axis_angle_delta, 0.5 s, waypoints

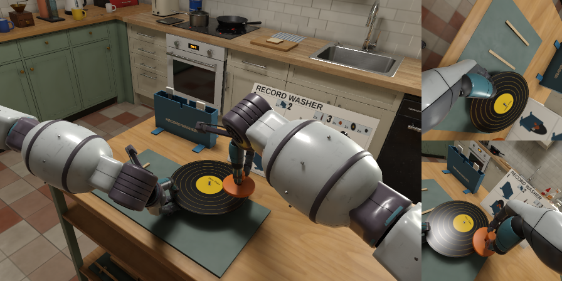R 717 72 175, -1 0 -100, 94 35 -1, 18, tips 21 34 154, 30 74 155, 5 72 154. L 641 200 83, 93 -21 -30, 19 -42 89, 0, tips 35 -87 128, 31 -99 154, 5 -88 154. Base. Camera 138 -236 698, 68 48 -55, 60 -80 5

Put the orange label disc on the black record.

right position: 0.0 0.0 0.0; gripper: 0.3; thumb: 0.2 1.3 -0.3; index: -0.1 -0.9 -0.3; middle: 0.1 -0.3 -0.1
left position: 0.0 0.1 0.1; rotation: -0.48 -0.87 -0.14 0.2; thumb: -0.2 -0.6 -0.5; index: 0.1 1.1 -0.1; middle: 0.1 0.7 -0.2
base: 0.0 0.0 0.0
